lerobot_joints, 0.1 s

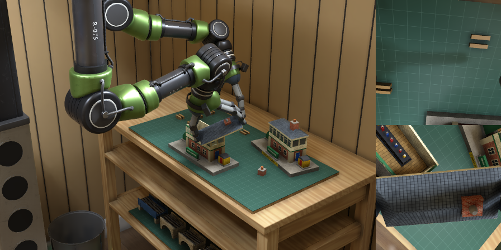R joints 0 -10 111 22 -106 29, 458 -174 139, 51 5 -86, 76 -50 42, 122, tips 0 -70 146, 12 69 147, -12 70 147. L joints -14 36 41 41 -72 93, 643 8 93, 0 0 -100, 0 -100 0, 126, tips 0 74 145, 12 -73 146, -12 -73 147. Torso joints 825. Base. Camera -471 -1318 862, 53 73 -44, 81 -59 -1
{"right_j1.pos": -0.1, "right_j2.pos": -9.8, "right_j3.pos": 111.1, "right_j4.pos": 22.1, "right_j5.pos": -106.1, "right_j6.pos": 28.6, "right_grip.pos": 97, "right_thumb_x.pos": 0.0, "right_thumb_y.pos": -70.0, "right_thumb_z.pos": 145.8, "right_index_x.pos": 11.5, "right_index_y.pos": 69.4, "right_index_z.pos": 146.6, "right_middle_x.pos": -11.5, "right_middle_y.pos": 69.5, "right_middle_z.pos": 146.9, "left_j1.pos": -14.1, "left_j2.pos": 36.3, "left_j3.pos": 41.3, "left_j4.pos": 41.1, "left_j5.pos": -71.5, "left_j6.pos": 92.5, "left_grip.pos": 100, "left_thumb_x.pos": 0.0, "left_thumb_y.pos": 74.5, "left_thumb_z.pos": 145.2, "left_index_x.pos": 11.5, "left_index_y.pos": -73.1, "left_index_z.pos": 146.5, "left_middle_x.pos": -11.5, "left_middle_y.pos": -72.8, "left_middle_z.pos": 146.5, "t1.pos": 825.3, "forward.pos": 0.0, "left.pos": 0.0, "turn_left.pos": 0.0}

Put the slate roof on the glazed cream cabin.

{"right_j1.pos": -1.2, "right_j2.pos": -5.9, "right_j3.pos": 107.0, "right_j4.pos": 34.1, "right_j5.pos": -105.0, "right_j6.pos": 52.2, "right_grip.pos": 86, "right_thumb_x.pos": 0.0, "right_thumb_y.pos": -63.0, "right_thumb_z.pos": 147.8, "right_index_x.pos": 11.5, "right_index_y.pos": 64.1, "right_index_z.pos": 148.1, "right_middle_x.pos": -11.5, "right_middle_y.pos": 64.1, "right_middle_z.pos": 148.1, "left_j1.pos": -14.1, "left_j2.pos": 36.3, "left_j3.pos": 41.2, "left_j4.pos": 41.1, "left_j5.pos": -71.5, "left_j6.pos": 92.5, "left_grip.pos": 100, "left_thumb_x.pos": 0.0, "left_thumb_y.pos": 74.4, "left_thumb_z.pos": 145.3, "left_index_x.pos": 11.5, "left_index_y.pos": -73.0, "left_index_z.pos": 146.5, "left_middle_x.pos": -11.5, "left_middle_y.pos": -72.7, "left_middle_z.pos": 146.6, "t1.pos": 825.3, "forward.pos": -0.1, "left.pos": 0.0, "turn_left.pos": 0.0}
